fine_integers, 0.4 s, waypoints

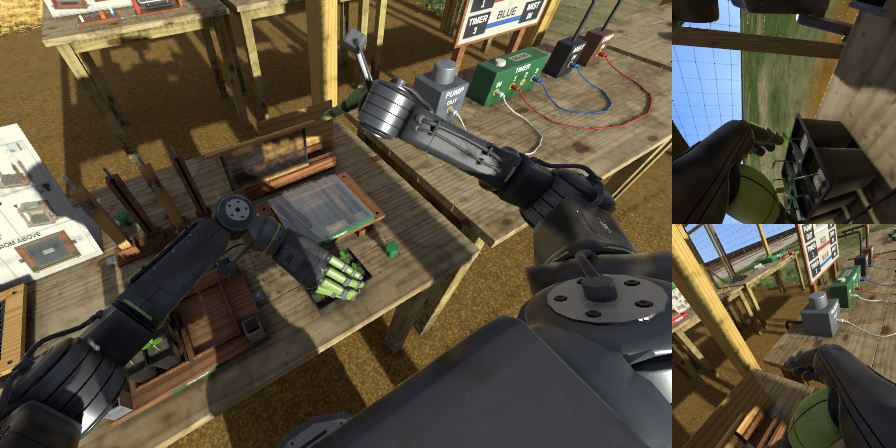R 591 -364 267, 79 22 -58, 27 -96 0, 96, tips 15 -11 123, 21 104 125, 4 104 125, -13 105 122, -28 103 103. L 360 -197 70, -1 -71 -71, 100 6 -8, 96, tips 15 12 123, 21 -106 124, 4 -106 125, -13 -107 122, -28 -104 102. Base. Head -31 51. Camera 90 -42 606, 54 -32 -77, -51 -86 0
59069,-36388,26654,-26618,-3624,-13792,9600,1533,-1083,12328,2109,10433,12461,384,10431,12529,-1270,10491,12166,-2803,10326,10288,36040,-19728,6952,16942,18510,-7830,9600,1503,1198,12309,2110,-10567,12423,397,-10621,12530,-1255,-10690,12154,-2813,-10438,10222,0,0,0,-5325,8830

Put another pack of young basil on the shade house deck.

59050,-36328,26722,-26612,-3633,-13798,9600,1512,-1122,12325,2099,10352,12539,385,10417,12530,-1261,10433,12134,-2762,10265,10273,36168,-19749,5167,16930,18490,-7814,9600,1501,1195,12310,2112,-10562,12425,397,-10616,12531,-1257,-10692,12153,-2815,-10435,10223,3,-11,-2,-5306,8823
